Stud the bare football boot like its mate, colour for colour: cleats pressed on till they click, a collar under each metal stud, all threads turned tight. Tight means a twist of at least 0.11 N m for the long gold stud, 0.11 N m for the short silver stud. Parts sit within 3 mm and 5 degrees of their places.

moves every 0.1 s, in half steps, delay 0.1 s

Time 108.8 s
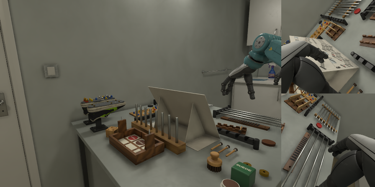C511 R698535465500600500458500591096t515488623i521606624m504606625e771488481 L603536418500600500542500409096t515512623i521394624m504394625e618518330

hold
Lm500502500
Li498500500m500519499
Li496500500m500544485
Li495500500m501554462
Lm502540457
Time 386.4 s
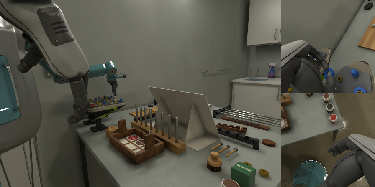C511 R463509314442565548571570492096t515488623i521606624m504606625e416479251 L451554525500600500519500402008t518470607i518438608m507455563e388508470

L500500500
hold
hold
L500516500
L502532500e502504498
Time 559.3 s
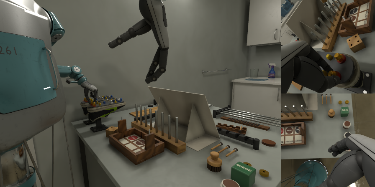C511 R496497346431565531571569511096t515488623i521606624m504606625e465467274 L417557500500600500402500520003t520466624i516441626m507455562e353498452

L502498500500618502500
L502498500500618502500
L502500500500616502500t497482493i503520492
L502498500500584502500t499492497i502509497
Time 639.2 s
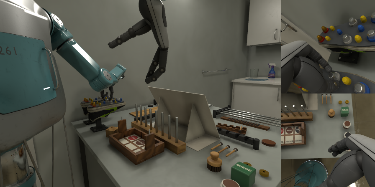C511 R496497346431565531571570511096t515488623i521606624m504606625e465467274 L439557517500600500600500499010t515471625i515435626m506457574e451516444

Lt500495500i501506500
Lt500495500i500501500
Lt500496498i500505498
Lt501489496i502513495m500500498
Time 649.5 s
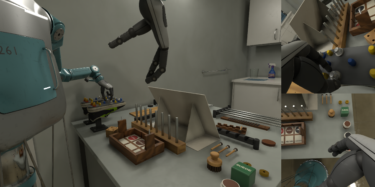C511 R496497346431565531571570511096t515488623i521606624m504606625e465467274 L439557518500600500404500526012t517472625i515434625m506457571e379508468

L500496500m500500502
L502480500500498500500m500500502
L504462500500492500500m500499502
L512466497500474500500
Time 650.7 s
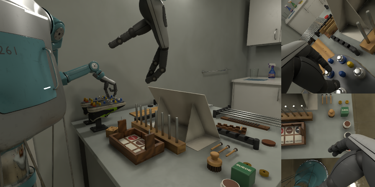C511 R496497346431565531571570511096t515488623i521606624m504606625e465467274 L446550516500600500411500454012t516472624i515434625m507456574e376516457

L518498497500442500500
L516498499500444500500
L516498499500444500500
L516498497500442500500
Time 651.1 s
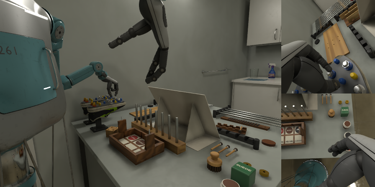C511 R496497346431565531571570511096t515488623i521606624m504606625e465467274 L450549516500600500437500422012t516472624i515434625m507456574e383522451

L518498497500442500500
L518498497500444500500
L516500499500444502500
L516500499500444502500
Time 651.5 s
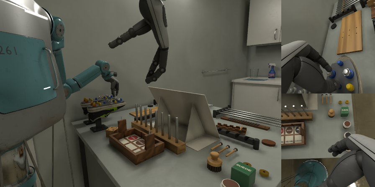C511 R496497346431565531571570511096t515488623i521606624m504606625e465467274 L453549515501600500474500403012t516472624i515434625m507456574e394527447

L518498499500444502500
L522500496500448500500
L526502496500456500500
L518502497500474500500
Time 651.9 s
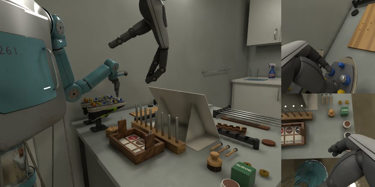C511 R496497346431565531571570511096t515488623i521606624m504606625e465467274 L458549515501600500513500401012t516472624i515434625m507456574e409529446

hold
hold
hold
L498512500500506500500
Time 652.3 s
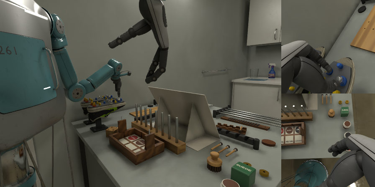C511 R496497346431565531571570511096t515488623i521606624m504606625e465467274 L459549514500600500520500402012t516472624i515434625m507456574e414529445

L496522500500510500500
L496526500500508500500
L498524500
L500520500
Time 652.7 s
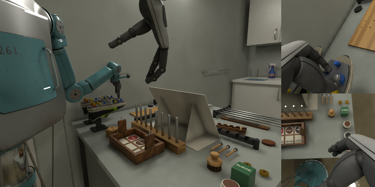C511 R496497346431565531571570511096t515488623i521606624m504606625e465467274 L459553514500600500516500401012t516472624i515434625m507456574e411530444

L502518500
L502512500
L500508500
hold
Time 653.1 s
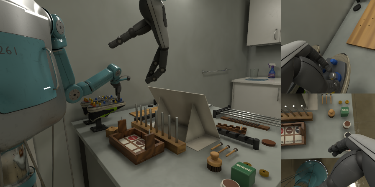C511 R496497346431565531571570511096t515488623i521606624m504606625e465467274 L459556514500600500515500401012t516472624i515434625m507456574e411530443

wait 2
Lt499495500i500503500
hold
Lt500495500i501504500
Lt500501500i500504500
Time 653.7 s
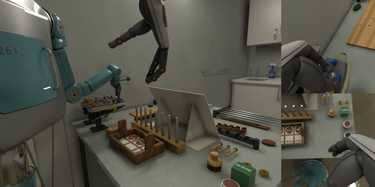C511 R496497346431565531571570511096t515488623i521606624m504606625e465467274 L459557514500600500515500401008t515469624i515436625m507456574e411530443

Lt500501500
Li500503501
Li500504500
Li500505500
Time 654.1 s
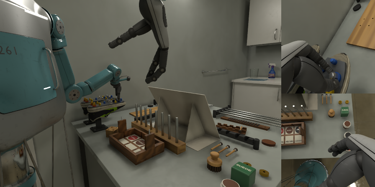C511 R496497346431565531571570511096t515488623i521606624m504606625e465467274 L459557514500600500516500401007t515470625i515439626m507456574e411530443

Lt501494498i501505498
Lt501486496i502512495m500500497
Lt502479493i504519491
Lt502479493i504520492m500500497
L502500500500526500500t502480493m500500497
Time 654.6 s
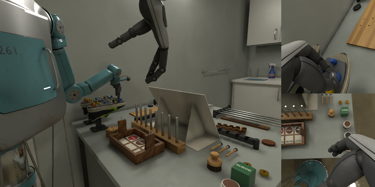C511 R496497346431565531571570511096t515488623i521606624m504606625e465467274 L459557514500600500516500401004t515468624i516442625m507456572e410530443

L502500502500574500500m500500497
L502498502500610500500t505481493m500500497e389476539
L502498502500622500500t508481493m500500497
L502500502500622500500
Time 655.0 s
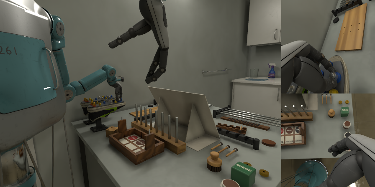C511 R496497346431565531571570511096t515488623i521606624m504606625e465467274 L459557515500600500471500404002t512467624i521443625m507456568e398528447

L502500500500622498500i499520491m500500497
L502500500498622498500e457426582
L502500500498622500500t507481494m500500497
L504498498498622500500t508482494i494520490m500499498e531442578
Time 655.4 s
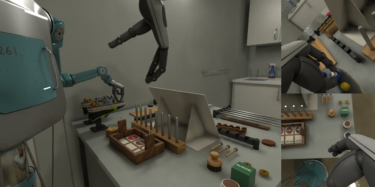C511 R496497346431565531571570511096t515488623i521606624m504606625e465467274 L459557515499600501408500461001t513466623i526444625m507456565e382515462

L502498496498622500500t509482494i493521490
L502500496498624498500t510482493i494521490
L502500498498624498500t510481493i497520491
L502500498500622500500
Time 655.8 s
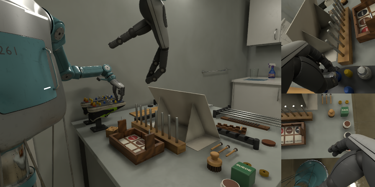C511 R496497346431565531571570511096t515488623i521606624m504606625e465467274 L460557515500600500412500547003t515467624i521442626m507455563e392503478

L500502496500620500500
L498500498500596500500t501488497i500511496
L496498502500550500500t497499500i500501500
Lt497501500i501499500
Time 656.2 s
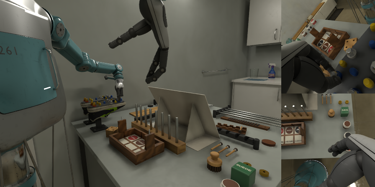C511 R496497346431565531571570511096t515488623i521606624m504606625e465467274 L460557514501600499473501596004t521468624i519442626m507455563e416492486

Lt498502500i501500500
L498500500t499503500i501500499
Li500499499
Lt499503500i499496499m500501504
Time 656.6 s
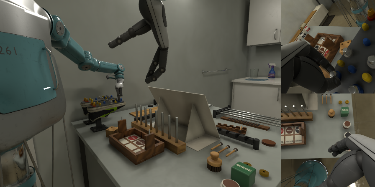C511 R496497346431565531571570511096t515488623i521606624m504606625e465467274 L460556514500600500480500598008t519470624i520438626m507455563e417491486

Lt498502500i497496499m500500506
Lt498501500i497497500m500500506
Lt498500500i497499500m500500506
L500500500500480500500m500501505
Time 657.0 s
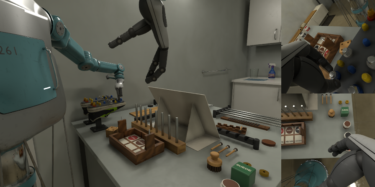C511 R496497346431565531571570511096t515488623i521606624m504606625e465467274 L460556514500600500479500598012t517472624i517434625m507456568e417492486

L502498500500440500500t499500500m500500502
L500496500500404502500m500500502
L496494502500388500500
L494494504500384500500
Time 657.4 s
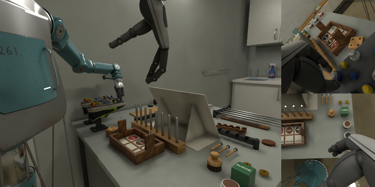C511 R496497346431565531571570511096t515488623i521606624m504606625e465467274 L460556514499600500445500583012t516472624i516434625m507456573e406496485

L496496502500384498500
L498498500500384498500
L498500500500384500500e436546433
L500500498500384500500
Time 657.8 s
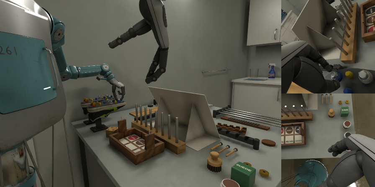C511 R496497346431565531571570511096t515488623i521606624m504606625e465467274 L459556515499600500401499515012t516472624i516434625m507456574e385505473

L502500498500384498500e490558429
L502500498502384498500
L500500500500382500500
L500500500500382500500
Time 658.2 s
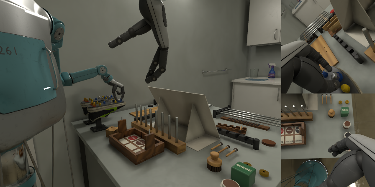C511 R496497346431565531571570511096t515488623i521606624m504606625e465467274 L459556515500600500422500437012t516472624i516434625m507456574e382517459

L500500500500382500500
L500500498500384502500
L502502496500384502500
L502502496500382502500
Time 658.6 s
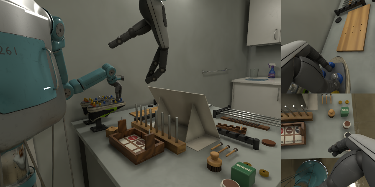C511 R496497346431565531571570511096t515488623i521606624m504606625e465467274 L459555515501600500495500400012t516472624i516434625m507456574e400528448

L502502498498382502500
L502502500498382502500e647474488
L500506500498382502500e663452482
L503508494498402502500e642442488
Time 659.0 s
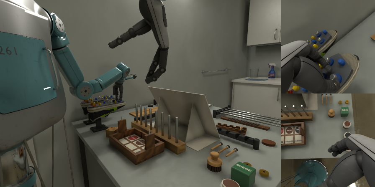C511 R496497346431566531571569511096t515488623i521606624m504606625e465467274 L459555515502600501572500430012t516472624i516434625m507456574e428527445

L505506494498446504500e580460497
hold
hold
L500500500498500500500
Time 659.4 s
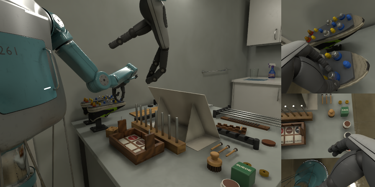C511 R496497346431565531571570511096t515488623i521606624m504606625e465467274 L459557514500600501595500469012t516472624i516434625m507456574e447519443

hold
hold
L500500498500490500500e512490499
L500500498500478500500t500498500i500501500e528478502
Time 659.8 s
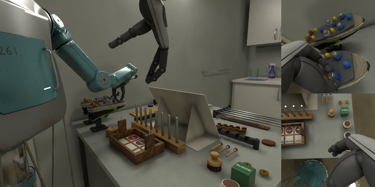C511 R496497346431565531571570511096t515488623i521606624m504606625e465467274 L459557514500600500595500469012t516472624i516434625m507456574e447519444

L502500498500480500500t500495500i500504500
L502500500
Lt500495500i500504500
Lt499496500i500505500
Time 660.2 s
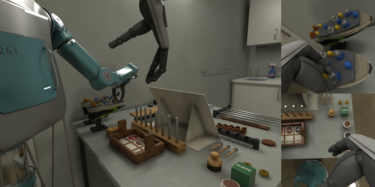C511 R496497346431565531571570511096t515488623i521606624m504606625e465467274 L459557514500600500598500480007t516468624i516437625m507456574e451516444

Lt499500500i500505500
Lt500494498i501505498
Lt501486495i502512495m500500497
L500500500500502500500t502479492i503519492
L500500500500538500500m500500497e488522471
L498500502500584498500m500500497
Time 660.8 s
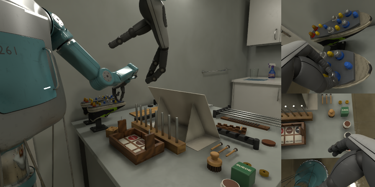C511 R496497346431565531571570511096t515488623i521606624m504606625e465467274 L459557514500600500598500480002t516465624i516439625m507456572e451516444

L498500502500612500500i503519493m500500497
L498500502502618500500m500500497
L498500502500620500500
L498500504500620500500m500500497e385536494
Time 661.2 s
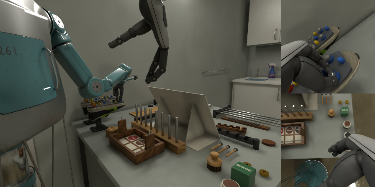C511 R496497346431565531571570511096t515488623i521606624m504606625e465467274 L459557514500600500561500421002t515465624i516440625m507456568e438527433

L500500504500620500500
L500500504500620498500m500500497
L500500504500620498500
L502500504500618498500m500499498
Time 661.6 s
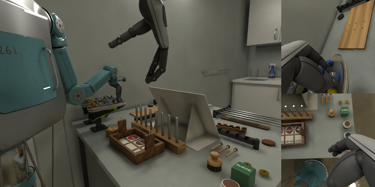C511 R496497346431565531571570511096t515488623i521606624m504606625e465467274 L459557514499600500480500402003t515466624i516440625m507456565e414532435

L502500504498618500500
L502500504498620500500
L504500504498620498500e458444598
L504500504498620498500
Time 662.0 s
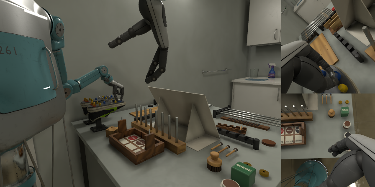C511 R496497346431565531571570511096t515488623i521606624m504606625e465467274 L459557514499600501412499452003t515466624i516440625m507455563e394526451

L504500502498620498500e520438595
L504500502498620500500
L504500500498618500500
L504500500498618500500
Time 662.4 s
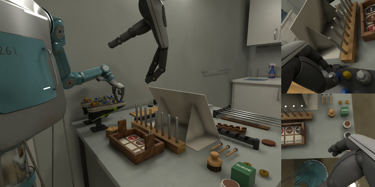C511 R496497346431565531571569511096t515488623i521606624m504606625e465467274 L459557514500600501406499535003t516466624i516441625m507455563e396513470

L506500500498620500500
L504500500498618502500t501482494i502514495
L502498500498580502500t500492498i501506498
L500498502498534500500t499500500i500499500
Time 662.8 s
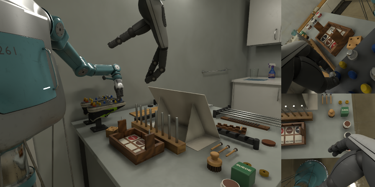C511 R495497346431566531571569511096t515488623i521606624m504606625e465467274 L460557514500600501465499594004t517467624i516442625m507455563e414498483

Lt498501500i500499500
Lt498502500i500498500
Lt499502500i500498500
Lt499503500i500497500
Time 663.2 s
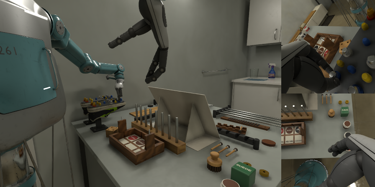C511 R496497346431565531571570511096t515488623i521606624m504606625e465467274 L460557514501600500480500598007t517469625i516439625m507455563e419495484

L500498500
Lm500502503
Lt499501500i499499500m500501504
L500500500500496500500i499499500
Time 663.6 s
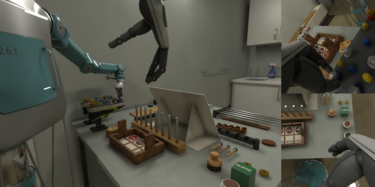C511 R496497346431565531571570511096t515488623i521606624m504606625e465467274 L460557514500600500480500598011t516472625i516436625m507456564e419495484

L500498500500462500500m499500507
L500496500500418500500i500499500
L498494502500392500500m499500505
L496494502500384500500m500500502e411572441
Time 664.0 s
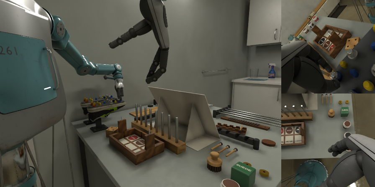C511 R496497346431565531571570511096t515488623i521606624m504606625e465467274 L460556514500600500453500589011t515472625i515435625m506457571e411499482

L496496502500384500500m500500502
L498498500500384500500
L498500500500384498500
L500500500500384498500e477562414
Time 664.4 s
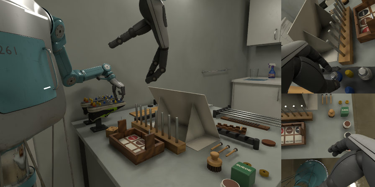C511 R496497346431565531571570511096t515488623i521606624m504606625e465467274 L459556515499600501403499525012t515472625i515434625m506457574e394513469

L500500498500384498500
L502500498500384498500e529554413
L500498498500384500500
L500500498500384500500
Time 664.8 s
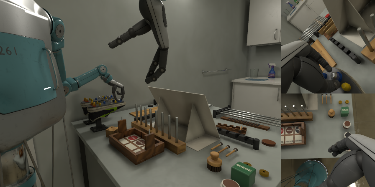C511 R496497346431565531571570511096t515488623i521606624m504606625e465467274 L459556515500600500417500445012t515472625i515434625m506457574e393526451

L500500500500384500500
L502500498500384500500
L502500498498384502500
L504502498498384502500
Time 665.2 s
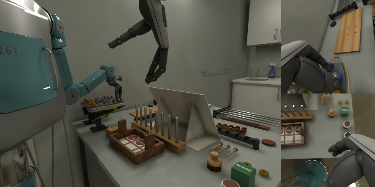C511 R496497346431565531571570511096t515488623i521606624m504606625e465467274 L459555515501600500485500401012t515472625i515434625m506457574e411532437

L504502498500384502500
L504502498500384504500e610460517
L502502500498382502500
L500504500498386502500e619428532
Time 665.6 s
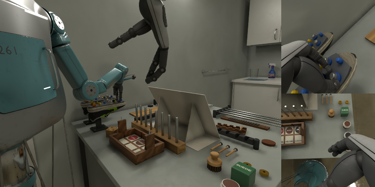C511 R496497346431565531571569511096t515488623i521606624m504606625e465467274 L459556514501600500564500423012t515472625i515434625m506457574e436527435

L502504498500422502500e592438518
L506502496500468502500
hold
hold
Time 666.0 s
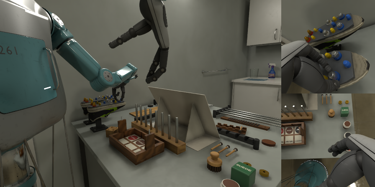C511 R496497346431565531571570511096t515488623i521606624m504606625e465467274 L459557514500600500595500469012t515472625i515434625m506457574e453516439

hold
hold
L500502502500484500500e523480506
L500502502500470500500t500496500i500502500
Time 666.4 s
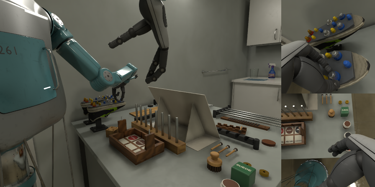C511 R496497346431565531571570511096t515488623i521606624m504606625e465467274 L459557514500600500595500469012t515472625i515434625m506457574e453516439

L502500500500476500500t500494500i500504500
hold
Lt499495500i500504500
Lt499495500i500504500
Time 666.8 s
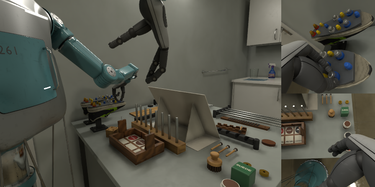C511 R496497346431565531571570511096t515488623i521606624m504606625e465467274 L459557514500600500599500483006t516467625i515437625m506457574e456512442

Lt500496499i500503499
Lt501489496i502510497m500500498
Lt502482493i503517494m500500497
L498500500500508500500t502479492i503519493m500500497
L498500502500548500500t502479492i503520492m500500497
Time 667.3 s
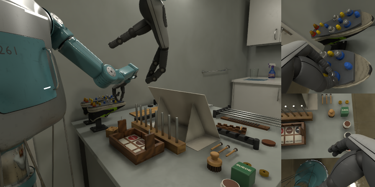C511 R496497346431565531571570511096t515488623i521606624m504606625e465467274 L459557514500600500599500483002t515465624i516439625m506457573e456512442

L498500502500592500500m500500497
L498500502500616500500m500500497
L498500502500620500500m500500497
L498500504500620500500
